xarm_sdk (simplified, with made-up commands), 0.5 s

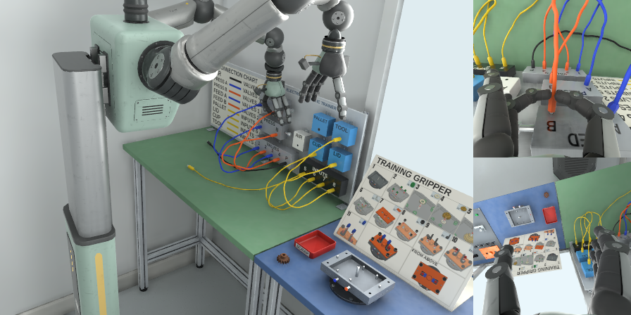R 478 -313 1337, 0 0 -100, 0 100 0, 126, tips 0 -75 145, 23 74 147, 0 74 147, -23 74 147. L 643 173 1121, 6 1 -100, -14 99 1, 3, tips 0 13 128, 23 -87 141, 0 -8 131, -23 -77 145. Base. Camera -313 -1207 1707, 46 78 -42, 88 -48 6
right.set_servo_cartesian([478.2, -312.5, 1336.8, 180.0, -0.1, 180.0])
right.set_gripper_position(850)
right.move_thumb(0.0, -75.3, 145.1)
right.move_index(23.0, 73.7, 146.7)
right.move_middle(0.0, 73.7, 146.7)
right.move_ring(-23.0, 73.7, 146.7)
left.set_servo_cartesian([643.4, 172.6, 1121.3, 179.7, 3.5, -172.2])
left.set_gripper_position(20)
left.move_thumb(0.0, 12.8, 128.3)
left.move_index(23.0, -87.5, 141.1)
left.move_middle(0.0, -7.9, 131.3)
left.move_ring(-23.0, -77.1, 145.2)
base.move(0.0, 0.0, 0.0)

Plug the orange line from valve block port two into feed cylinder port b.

right.set_servo_cartesian([478.4, -312.5, 1336.7, 180.0, -0.1, 180.0])
right.move_index(23.0, 73.6, 146.8)
right.move_middle(0.0, 73.6, 146.8)
left.set_servo_cartesian([648.9, 173.3, 1125.0, 179.7, 3.7, -172.1])
left.set_gripper_position(0)
left.move_thumb(0.0, -3.7, 118.1)
left.move_index(23.0, -88.3, 139.8)
left.move_middle(0.0, 18.3, 111.2)
left.move_ring(-23.0, -78.1, 145.2)
base.move(0.1, 0.0, 0.0)
